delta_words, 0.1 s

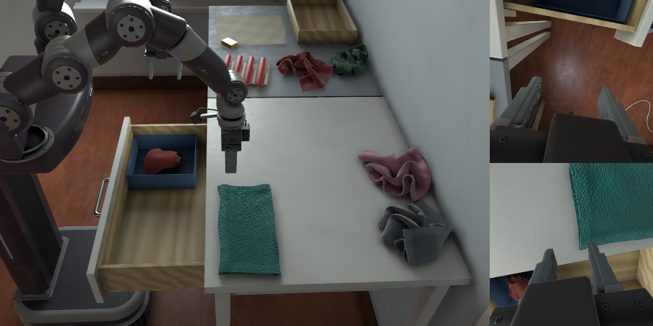R -20 800 877, -1 100 -5, 5 -5 -100, 45. L -241 780 1273, -2 100 -1, -100 -2 -3, 80. Base. Camera 1015, 1 67 74, 100 -2 0

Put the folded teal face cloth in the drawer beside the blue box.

R right 25 down 6 near 19 tipnear 1 close 3 L right 0 B500500500
